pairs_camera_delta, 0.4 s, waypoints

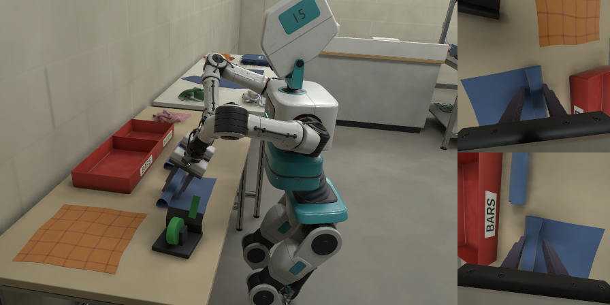R -187 86 1544, -48 76 43, 86 50 8, 45. L -208 144 1417, -49 76 43, -86 -50 -8, 45. Base. Camera 770, 5 -91 -42

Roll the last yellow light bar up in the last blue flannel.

R: position x=+22 y=-2 z=-5 rotation rx=-3.4 ry=+7.9 rz=-17.4 grip=+7 | L: position x=+22 y=-2 z=-4 rotation rx=-3.1 ry=+8.0 rz=-17.5 grip=+7
